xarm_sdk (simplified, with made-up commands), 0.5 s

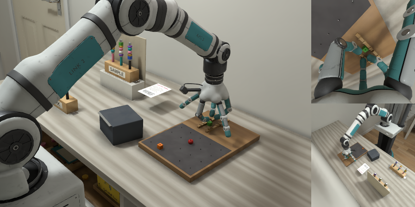R 748 -2 51, 8 0 -100, 99 -14 8, 20, tips 0 -18 133, 112 -36 130, 11 14 133, -10 15 133, -112 -37 129. Base. Camera -111 -565 622, 64 62 -46, 71 -70 3
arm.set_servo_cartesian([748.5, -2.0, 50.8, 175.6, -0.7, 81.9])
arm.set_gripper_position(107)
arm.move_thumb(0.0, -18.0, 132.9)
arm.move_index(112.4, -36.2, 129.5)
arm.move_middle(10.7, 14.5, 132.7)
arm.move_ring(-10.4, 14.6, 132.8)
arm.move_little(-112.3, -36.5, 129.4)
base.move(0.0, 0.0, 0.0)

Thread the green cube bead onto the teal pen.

arm.set_servo_cartesian([753.0, 2.7, 33.9, 175.5, -0.7, 81.9])
arm.set_gripper_position(7)
arm.move_thumb(0.0, -6.1, 128.0)
arm.move_index(108.4, -35.2, 133.5)
arm.move_middle(4.1, 5.8, 128.9)
arm.move_ring(-3.8, 5.0, 128.9)
arm.move_little(-108.3, -35.5, 133.4)
base.move(0.0, 0.1, 0.0)
